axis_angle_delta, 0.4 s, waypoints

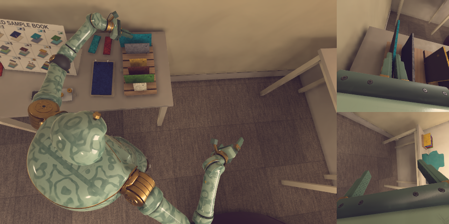R 479 -488 204, 82 -21 -53, 46 -30 84, 110. L 685 330 139, 55 -62 -56, -74 -67 1, 7. Base. Camera 166 -213 1102, 27 8 -96, 59 -80 10

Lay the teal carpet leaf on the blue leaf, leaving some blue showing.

right position: 0.0 0.0 0.0
left position: -7.3 3.7 11.1; rotation: -0.83 0.08 0.56 25.6; gripper: 0.0
base: 0.0 0.0 0.0
